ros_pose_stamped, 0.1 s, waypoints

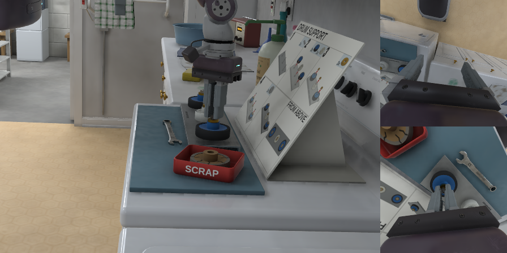R 552 -297 81, 0 0 -100, -77 64 0, 12. L 355 184 252, 1 0 -100, 0 100 0, 94. Base. Camera 325 -1399 370, 15 95 -28, 99 -14 6
right_pose: {position: {x: 0.5518, y: -0.2969, z: 0.0807}, orientation: {x: -0.423, y: 0.906, z: -0.001, w: 0.000}}
right_gripper: {position: 0.0120}
left_pose: {position: {x: 0.3554, y: 0.1838, z: 0.2518}, orientation: {x: 0.000, y: 1.000, z: -0.001, w: 0.003}}
left_gripper: {position: 0.0940}
base: {forward: 0.0000, left: 0.0000, turn_left: 0.000}

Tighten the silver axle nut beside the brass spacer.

right_pose: {position: {x: 0.5526, y: -0.2974, z: 0.0802}, orientation: {x: 0.026, y: 1.000, z: -0.002, w: 0.003}}
right_gripper: {position: 0.0000}
left_pose: {position: {x: 0.3557, y: 0.1840, z: 0.2518}, orientation: {x: 0.000, y: 1.000, z: 0.001, w: 0.000}}
base: {forward: 0.0000, left: 0.0001, turn_left: 0.000}
